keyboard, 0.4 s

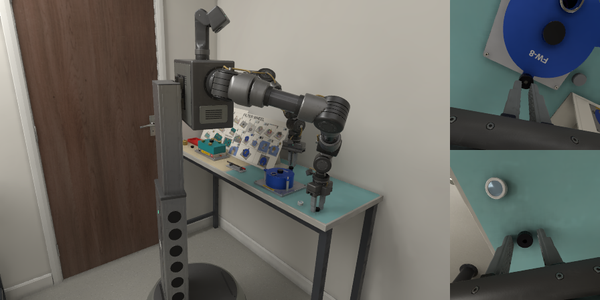R 406 623 1144, -1 100 0, 85 1 53, 39. L 358 534 1454, 0 100 0, -77 0 64, 13. Base. Camera 639, 0 30 95, 100 -1 0

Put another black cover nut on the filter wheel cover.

R> a1 x19 L> x1
